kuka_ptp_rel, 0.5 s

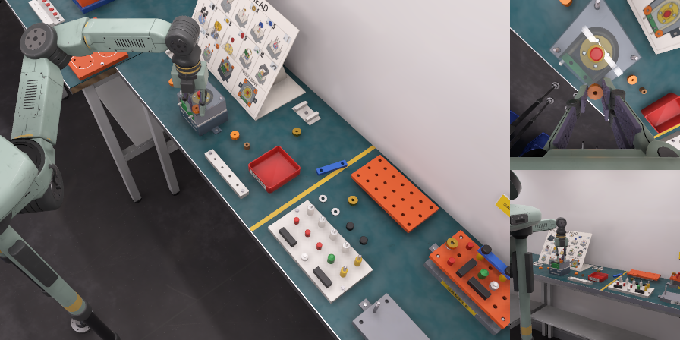R joints -42 107 76 105 70 98 -97, 674 -110 119, 0 0 -100, 50 -87 0, 23. Torso joints 568. Base. Camera 48 -783 1144, 44 34 -83, 58 -82 -3

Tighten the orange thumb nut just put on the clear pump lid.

PTP_REL {A1 0.41, A2 -1.33, A3 -0.79, A4 -0.13, A5 0.93, A6 1.09, A7 58.23}
GRIP(14.4)
